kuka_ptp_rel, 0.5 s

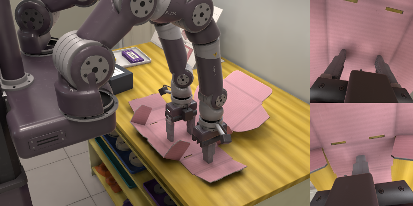R joints -3 46 49 72 0 12 -89, 424 -169 15, 1 0 -100, 100 4 1, 0. L joints -30 62 23 78 0 17 -59, 420 -17 15, 0 0 -100, -100 -2 0, 70. Torso joints 789. Base. Camera -152 -862 737, 42 75 -51, 87 -49 -1

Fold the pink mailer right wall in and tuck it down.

R: PTP_REL {A1 0.01, A2 -17.84, A3 7.18, A4 17.65, A5 -0.03, A6 -7.00, A7 0.02}
L: PTP_REL {A1 -0.03, A2 0.02, A3 -0.05, A4 -0.04, A5 0.00, A6 0.06, A7 0.03}
L: GRIP(70.2)
